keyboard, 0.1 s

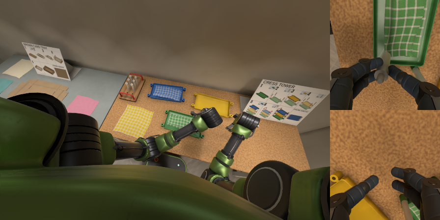R 451 723 248, 0 100 1, -74 0 -67, 20, tips 0 -19 145, 12 18 146, -12 18 146. L 227 688 250, -3 100 -7, 34 8 94, 7, tips 0 12 144, 12 -11 146, -12 -14 146. Base. Camera 846, 0 89 46, 100 0 0

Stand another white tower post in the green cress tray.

L> d10 f3 s7 e1 x7 middle 0 0 -1
